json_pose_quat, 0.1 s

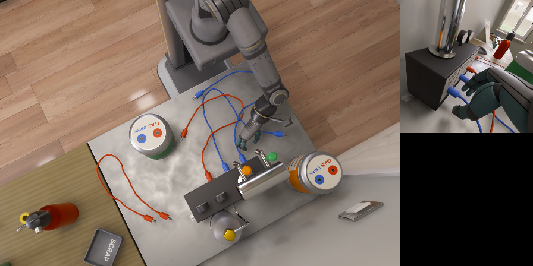R 509 -81 111, 41 -3 -91, 7 -100 6, 31, tips 13 18 104, 17 61 105, 3 61 105. Base. Camera 553 -296 1146, -15 8 -99, 46 89 0
{"arm": {"position": [0.509, -0.081, 0.111], "rotation": [0.022, 0.977, 0.038, 0.209], "gripper": 0.031, "thumb": [0.013, 0.018, 0.104], "index": [0.017, 0.061, 0.105], "middle": [0.003, 0.061, 0.105]}, "base": [0.000, 0.000, 0.000]}

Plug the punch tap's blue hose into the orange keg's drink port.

{"arm": {"position": [0.509, -0.040, 0.104], "rotation": [0.032, 0.968, 0.140, 0.207], "thumb": [0.013, 0.017, 0.104], "middle": [0.003, 0.060, 0.105]}}
